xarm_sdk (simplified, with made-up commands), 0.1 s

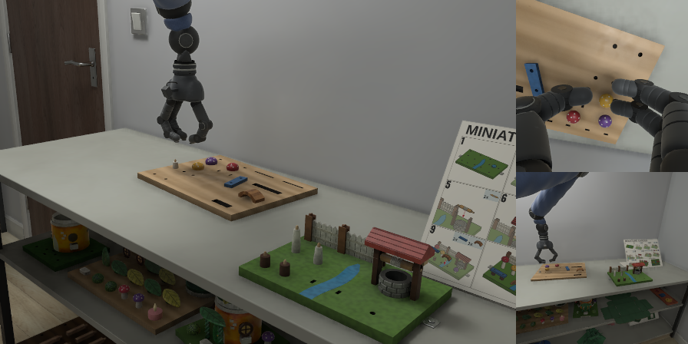R 578 -561 110, -1 -1 -100, 10 99 -1, 23, tips 0 -24 159, 15 22 160, -15 22 160. Base. Camera -589 -1389 475, 85 44 -30, 47 -88 2
arm.set_servo_cartesian([577.9, -560.7, 110.4, -179.3, -0.5, 174.0])
arm.set_gripper_position(130)
arm.move_thumb(0.0, -23.9, 158.9)
arm.move_index(15.2, 21.5, 159.7)
arm.move_middle(-15.2, 22.4, 160.1)
base.move(0.0, 0.0, 0.0)

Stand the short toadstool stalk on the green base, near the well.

arm.set_servo_cartesian([601.6, -522.1, 94.7, -179.8, -0.4, 171.5])
arm.set_gripper_position(128)
arm.move_thumb(0.0, -23.9, 158.8)
arm.move_index(15.2, 21.5, 159.6)
arm.move_middle(-15.2, 22.0, 160.2)
